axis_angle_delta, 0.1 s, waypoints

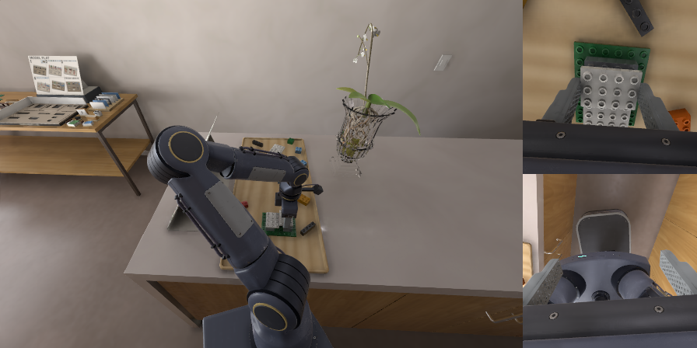R 368 -77 446, 0 0 -100, 0 -100 0, 110. L 178 462 63, 0 0 -100, -30 -95 0, 63. Base. Head 76 44. Camera -9 81 678, 17 70 -70, 97 -24 0

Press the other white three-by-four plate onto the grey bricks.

right position: -0.1 0.0 0.0; rotation: 0.84 -0.53 0.06 0.1
left position: 0.0 0.0 -1.4; rotation: 0.17 -0.05 0.98 0.2; gripper: 5.3
base: 0.0 0.0 0.0
head: -0.5 -0.1
